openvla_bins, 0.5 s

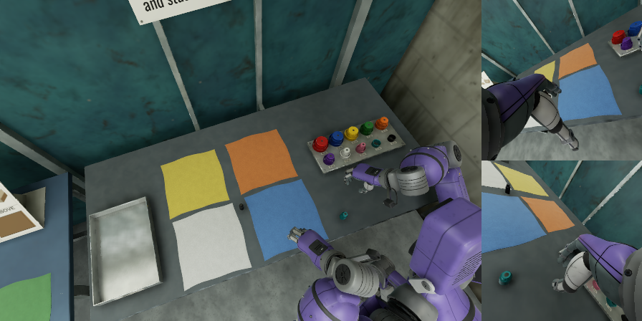R 416 90 930, 7 46 89, -69 -62 38, 36, tips 15 21 124, 24 72 125, 6 72 125, -10 41 66. L 208 261 766, 8 46 88, 61 68 -41, 96, tips 15 12 123, 21 -106 124, 4 -106 125, -13 -107 122. Base. Camera 989, -8 -46 -88

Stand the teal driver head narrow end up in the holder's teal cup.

104 185 109 126 120 110 96 128 128 128 128 128 128 128 128 128 128 128 128 128 128 128 128 128 128 255 128 128 128 128 128 128 128 128 128 128 128 128 128 128 128
